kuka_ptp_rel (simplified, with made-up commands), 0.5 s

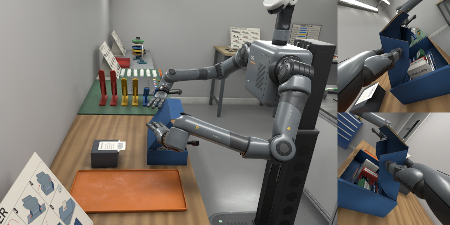R joints 12 57 -19 101 114 -51 -68, 537 -197 111, 18 44 -88, 30 83 48, 47, tips 70 88 86, 34 146 92, 6 156 97, -22 147 93. L joints 14 35 -10 98 93 -68 -62, 553 144 110, 13 -45 -88, -23 85 -47, 46, tips 70 -88 86, 34 -146 93, 6 -156 98, -22 -147 93. Torso joints 704. Base. Camera 665 1212 693, -12 -92 -37, -99 10 5

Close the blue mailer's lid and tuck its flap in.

R: PTP_REL {A1 -1.01, A2 -0.15, A3 0.04, A4 0.30, A5 -0.05, A6 0.32, A7 -0.74}
R: GRIP(45.3)
R: SET_index({index_x 0.0, index_y -0.2, index_z 1.0})
L: PTP_REL {A1 -1.17, A2 -0.07, A3 -0.04, A4 0.54, A5 -0.09, A6 0.32, A7 -0.62}
L: GRIP(48.4)
L: SET_thumb({thumb_x 1.0, thumb_y 0.1, thumb_z -0.2})
L: SET_index({index_x 0.3, index_y -1.5, index_z -3.1})
